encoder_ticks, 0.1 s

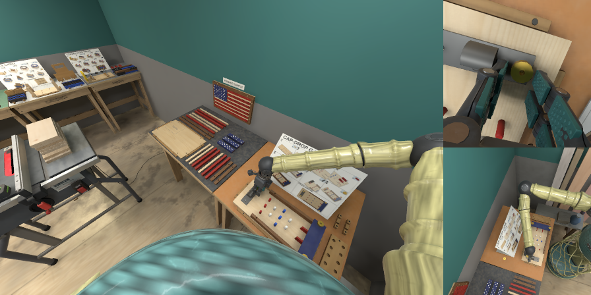R joints 93 40 54 118 -106 -59 28, 581 -133 894, 0 0 -100, 81 -58 0, 36. Torso joints 834. Base. Camera 130 12 1684, 69 11 -72, 16 -99 0
3106,2499,2659,3393,842,1378,2366,36,834,0,0,2048

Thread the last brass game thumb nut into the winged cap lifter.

3120,2502,2660,3402,853,1373,2365,36,834,0,0,2048
